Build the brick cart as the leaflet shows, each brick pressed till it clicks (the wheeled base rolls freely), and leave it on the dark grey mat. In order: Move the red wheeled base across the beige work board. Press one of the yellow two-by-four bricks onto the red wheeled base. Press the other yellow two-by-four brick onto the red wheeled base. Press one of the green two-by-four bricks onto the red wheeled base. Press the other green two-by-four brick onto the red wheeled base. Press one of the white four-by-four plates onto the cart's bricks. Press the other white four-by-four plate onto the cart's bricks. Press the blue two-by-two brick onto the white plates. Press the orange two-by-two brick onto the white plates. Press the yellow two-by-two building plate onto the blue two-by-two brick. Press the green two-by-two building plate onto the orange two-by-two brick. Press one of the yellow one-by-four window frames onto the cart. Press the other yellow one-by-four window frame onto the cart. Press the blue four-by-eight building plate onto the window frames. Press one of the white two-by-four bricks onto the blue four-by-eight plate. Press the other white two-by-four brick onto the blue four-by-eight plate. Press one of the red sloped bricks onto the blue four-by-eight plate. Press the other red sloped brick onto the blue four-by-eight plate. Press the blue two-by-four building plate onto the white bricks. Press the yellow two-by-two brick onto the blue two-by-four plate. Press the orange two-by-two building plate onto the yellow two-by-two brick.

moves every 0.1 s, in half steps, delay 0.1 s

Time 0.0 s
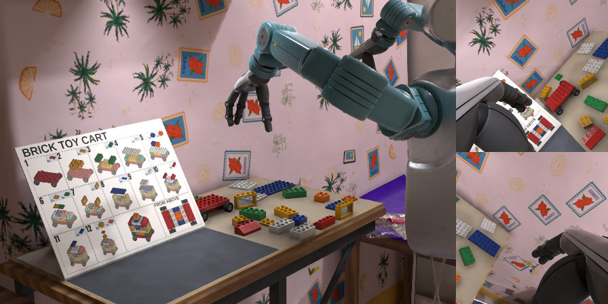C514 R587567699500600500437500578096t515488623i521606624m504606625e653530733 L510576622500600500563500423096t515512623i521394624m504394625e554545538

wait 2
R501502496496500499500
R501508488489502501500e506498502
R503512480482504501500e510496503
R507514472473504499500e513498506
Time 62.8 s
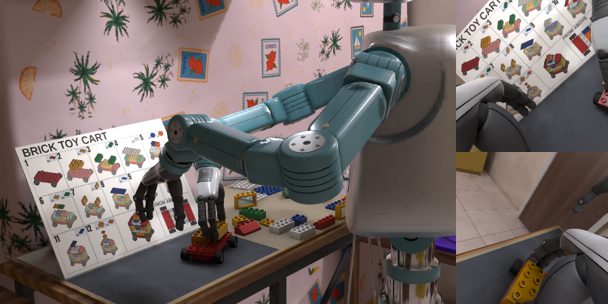C514 R490632601516599493472498404057t517511624i524583625m507582625e540574674 L463613568500600499576500435080t516501624i524405626m507405625e530570499

R497508500
R497506500
R497506500
R497508500
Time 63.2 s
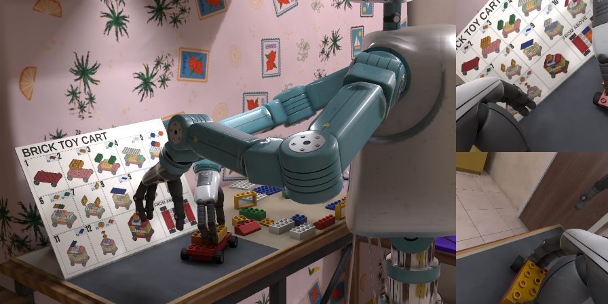C514 R489634602516599493472498404057t517511624i524583625m507582625e540575673 L463613568500600499576500435080t516501624i524405626m507405625e530570499

R497514500
R499522502
R500528503
R501536506
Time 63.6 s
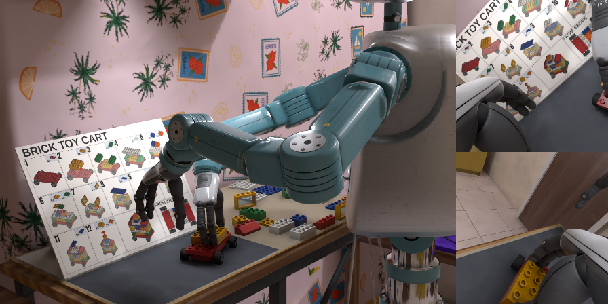C514 R489634601515599493472497404057t518511624i524583625m507582625e540576671 L463613568500600499576500435080t516501624i524405626m507405625e530570499

R501538506
R501536508
R503528510
R503518510
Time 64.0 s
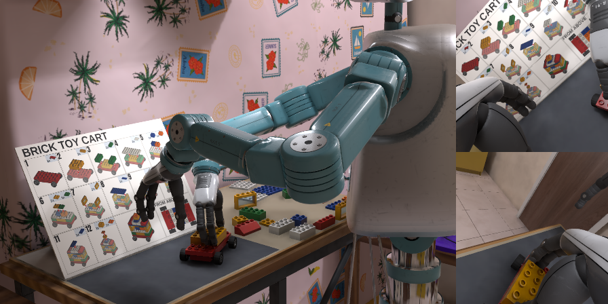C514 R489635601515599493473498404057t518511624i524583625m507582624e540575670 L464613568500600499576500435080t516501624i524405626m507405625e530570499

hold
R501516506
hold
hold
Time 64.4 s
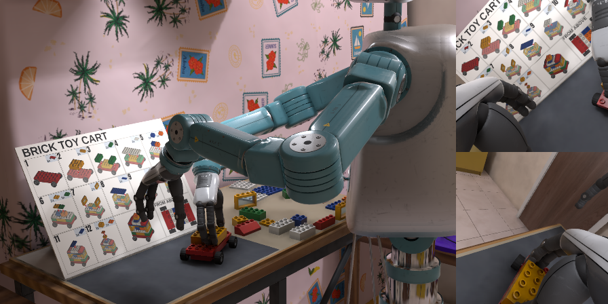C514 R489634601515599493473497404057t518511624i524583625m507582624e540576671 L463613568500600499576500435080t516501624i524405626m507405625e530570499

R501498506
R499480504
R492466504
R483462505
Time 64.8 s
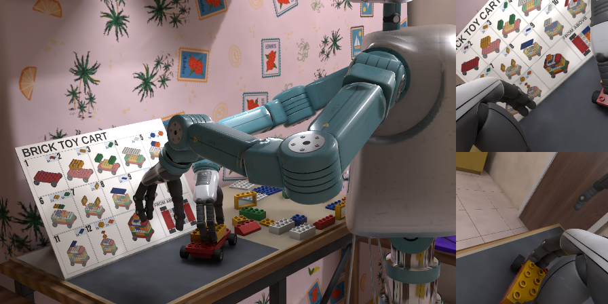C514 R488632602516599493472498404057t517511624i524583625m507582625e540575673 L463614568500600499576500435080t516501624i524405626m507405625e530570499

R474474507
R469490506
R479498504
hold
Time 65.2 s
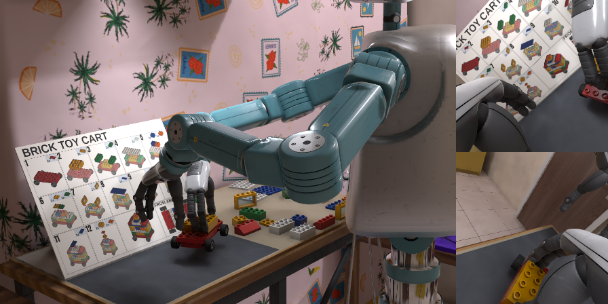C514 R483628603516599493472498404057t517511624i524583625m507582625e539571669 L463613568500600499576500435080t516501624i524405626m507405625e530570499

hold
hold
hold
R491500493500508503500
R483500486500514503500
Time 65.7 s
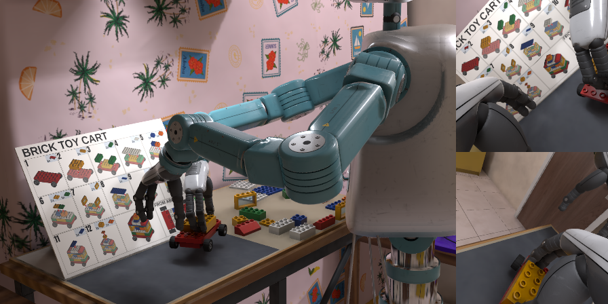C514 R483628603515599493472498404057t517511624i524583625m507582625e539571668 L463613568500600499576500435080t516501624i524405626m507405625e530570499

R489504489500510503500
R497510495
R500520500
R500526500
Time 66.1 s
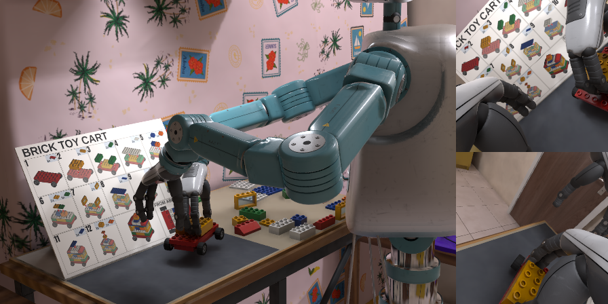C514 R481629601513599493466497406057t517511624i524583625m507582625e539571666 L463613568500600499576500435080t516501624i524405626m507405625e530570499

R499520502
R499512502
R496508502
R497506500
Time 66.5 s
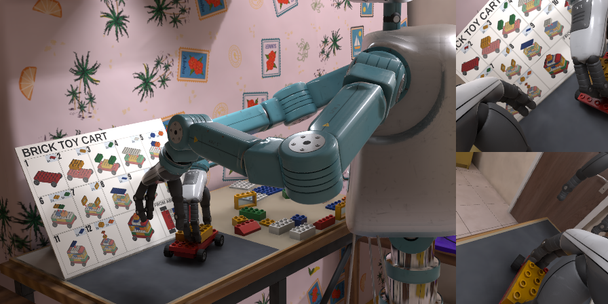C514 R480633602513599492466497406057t517511624i524583625m507582625e540572664 L463613568500600499576500435080t516501624i524405626m507405625e530570499

R498506499
R498508499
R501514498e497492490
R502520501e497490490
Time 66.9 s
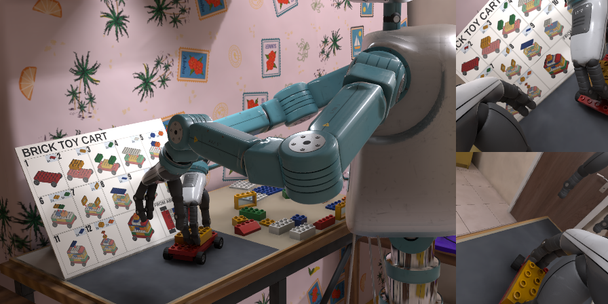C514 R480634601513599492466497406057t517511624i524583625m507582625e540572662 L463613568500600499576500435080t516501624i524405626m507405625e530570499

R502528504e502500491
R503536505e507512495
R505536507500502500500e505520504
Re505520507
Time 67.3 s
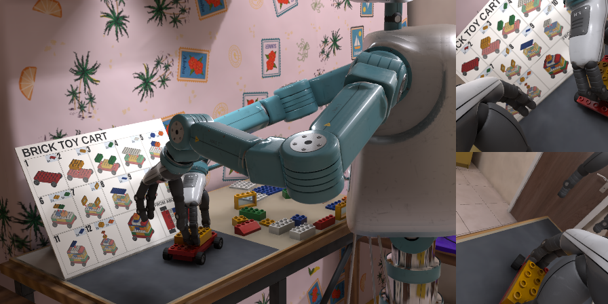C514 R480634601513599493466498406057t517511624i524583625m507582624e539569660 L464613568500600499576500435080t516501624i524405626m507405625e530570499

R503528505
R502520504500500500500
R500518503
hold
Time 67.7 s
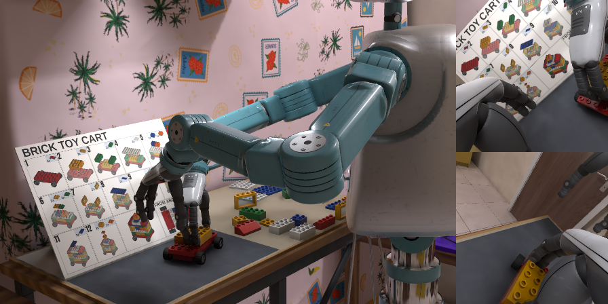C514 R480634601513599493466498406057t517511624i524583625m507582624e539569660 L463614568500600499576500435080t516501624i524405626m507405625e530570499

hold
hold
hold
R501500506
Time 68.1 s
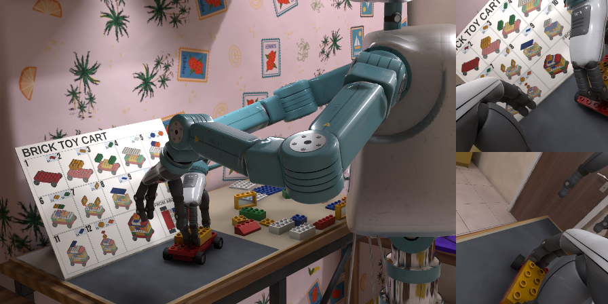C514 R480634601513599493466498406057t517511624i524583625m507582624e539569660 L463613568500600499576500435080t516501624i524405626m507405625e530570499

R499482504500500500500
R492466504
R485460506
R480474510
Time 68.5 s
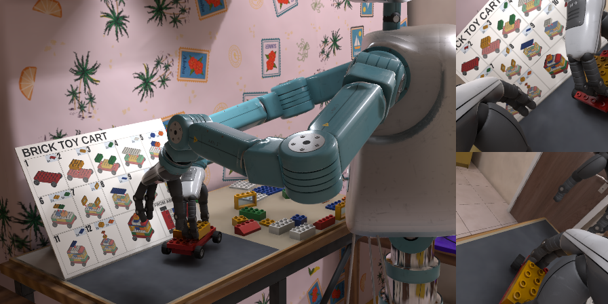C514 R479630602513599493466498406057t517511624i524583625m507582625e538568663 L463613568500600499576500435080t516501624i524405626m507405625e530570499

R487490507
hold
R499500502
hold
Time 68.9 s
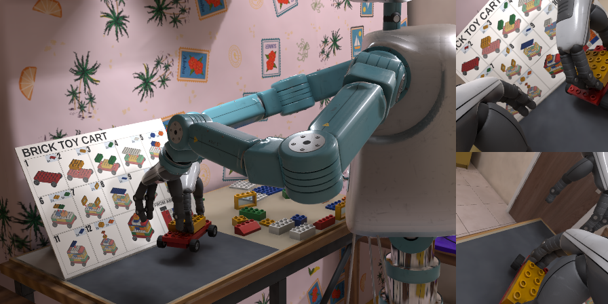C514 R477628603513599493466498406057t517511624i524583625m507582625e538566660 L463613568500600499576500435080t516501624i524405626m507405625e530570499

hold
hold
R500500497
hold
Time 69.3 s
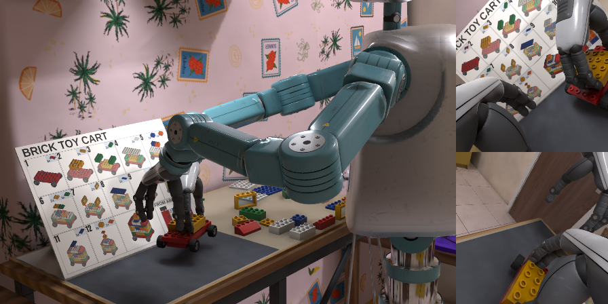C514 R476628603513599493466498406057t517511624i524583625m507582625e538566660 L463613568500600499576500435080t516501624i524405626m507405625e530570499

R500500497499500502500
hold
hold
hold
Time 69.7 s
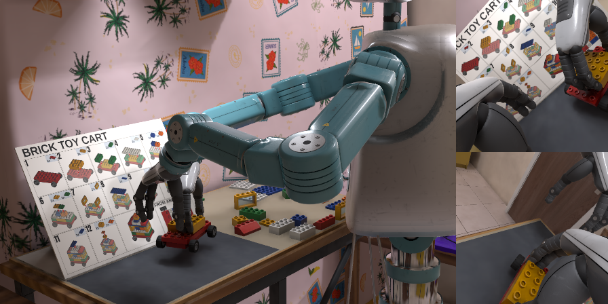C514 R476628603512599492466497406057t517511624i524583625m507582625e538566660 L463613568500600499576500435080t516501624i524405626m507405625e530570499

hold
R502504501
R502508501
R502510501
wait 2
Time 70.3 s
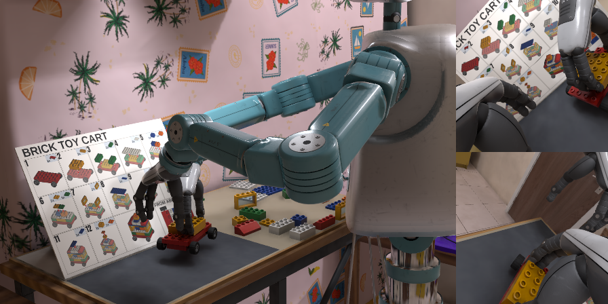C514 R477629603513599492466497406057t517511624i524583625m507582625e538567660 L463613568500600499576500435080t516501624i524405626m507405625e530570499

hold
hold
R498480499502498501500
R497460500500496500500
R493450502499494502500
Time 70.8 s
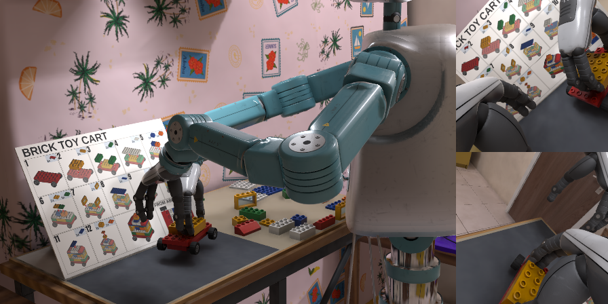C514 R477628603512599493466497406057t517511624i524583625m507582625e538566661 L463614568500600499576500435080t516501624i524405626m507405625e530570499

R489452504499494502500e492468501
R492468504e494474498
hold
hold
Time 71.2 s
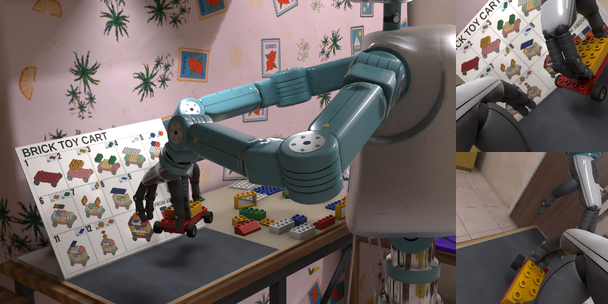C514 R475619604512599493470497405057t517511624i524583625m507582625e536560662 L463614568500600499576500435080t516501624i524405626m507405625e530570499

hold
hold
R499500494500502500500
hold
R500500497500502500500
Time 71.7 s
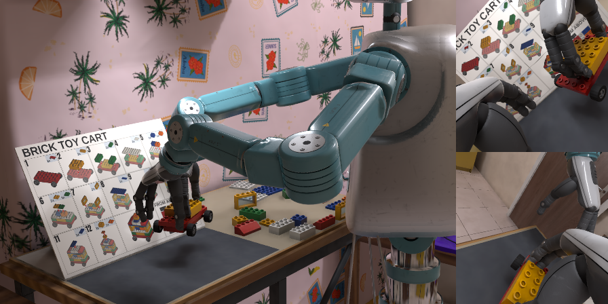C514 R475619603512599493469497405057t517511624i524583625m507582625e536560661 L463613568500600499576500435080t516501624i524405626m507405625e530570499

hold
hold
hold
hold
R500504500
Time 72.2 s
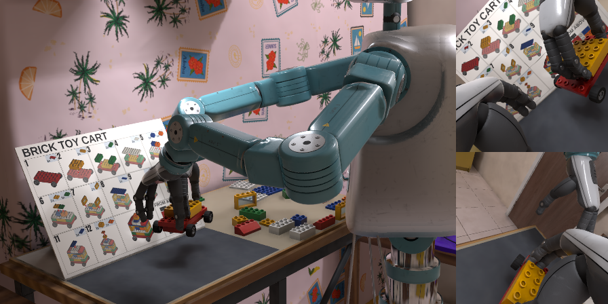C514 R475619603512599492468497405057t517511624i524583625m507582625e536560661 L463613568500600499576500435080t516501624i524405626m507405625e530570499

R500508500
R501510498
hold
hold
